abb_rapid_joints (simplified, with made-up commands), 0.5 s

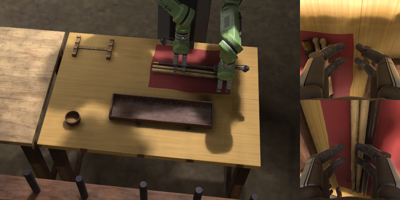R joints -39 -15 30 84 138 102 7, 422 17 49, 30 1 -95, -95 0 -30, 23, tips 18 -19 147, 18 19 147, -18 19 146, -18 -19 146. L joints 1 -6 44 56 141 115 -38, 499 208 48, 0 0 -100, 100 2 0, 22, tips 18 19 147, 18 -19 146, -18 -19 147, -18 19 147. Torso joints 748. Base. Camera 1654 54 1589, -56 -8 -83, -13 99 -1
T_ROB_R: MoveAbsJ [-38.7,-15.4,30.3,83.8,137.6,102.1,6.8], v10, fine, tool0;
T_ROB_R: g_MoveTo 22.8;
T_ROB_R: Set_thumb [18.4,-19.4,146.7];
T_ROB_R: Set_index [18.4,19.4,146.6];
T_ROB_R: Set_middle [-18.4,19.5,146.3];
T_ROB_R: Set_ring [-18.4,-19.5,146.3];
T_ROB_L: MoveAbsJ [1.3,-6.3,43.7,56.5,141.5,115.2,-38.3], v10, fine, tool0;
T_ROB_L: g_MoveTo 21.9;
T_ROB_L: Set_thumb [18.4,19.2,146.6];
T_ROB_L: Set_index [18.4,-18.6,146.2];
T_ROB_L: Set_middle [-18.4,-19.0,146.6];
T_ROB_L: Set_ring [-18.4,19.0,146.6];
Set_torso [748.4];
Set_base [0.0,0.0,0.0];

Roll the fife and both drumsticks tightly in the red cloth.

T_ROB_R: MoveAbsJ [-19.0,2.1,30.5,62.8,141.0,115.9,-19.5], v300, fine, tool0;
T_ROB_R: g_MoveTo 22.6;
T_ROB_R: Set_thumb [18.4,-19.0,146.6];
T_ROB_R: Set_index [18.4,18.8,147.1];
T_ROB_R: Set_middle [-18.4,18.7,146.2];
T_ROB_R: Set_ring [-18.4,-19.1,146.2];
T_ROB_L: MoveAbsJ [-0.9,-6.1,42.9,56.7,142.6,114.1,-36.9], v40, fine, tool0;
T_ROB_L: g_MoveTo 22.2;
T_ROB_L: Set_thumb [18.4,19.3,146.6];
T_ROB_L: Set_index [18.4,-19.0,146.3];
T_ROB_L: Set_middle [-18.4,-18.6,146.0];
T_ROB_L: Set_ring [-18.4,18.6,146.0];
Set_base [0.1,0.2,0.0];
